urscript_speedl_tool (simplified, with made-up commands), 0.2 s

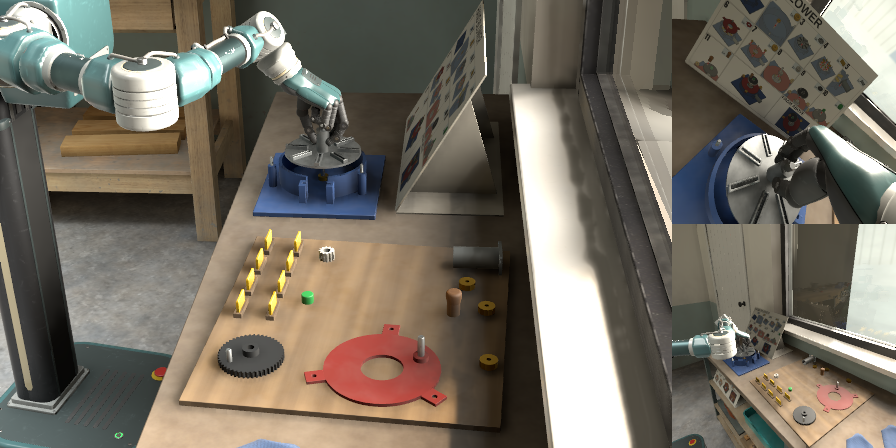R -47 806 1834, 0 100 0, 99 0 -10, 14, tips 15 32 124, 24 62 125, 6 61 125, -10 43 56, -22 42 51. Base. Camera 906, -1 47 88, 100 3 0

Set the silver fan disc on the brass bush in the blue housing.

speedl(in_tool([0.022, -0.013, 0.016, 0.00, 0.00, 0.00]), a=5)
rq_move(254)
set_thumb([0.008, -0.002, 0.004])
set_index([0.000, 0.000, 0.000])
set_middle([0.000, 0.000, 0.000])
set_ring([0.000, 0.000, 0.000])
set_little([0.000, 0.000, 0.000])
set_base([0.000, 0.000, 0.00])
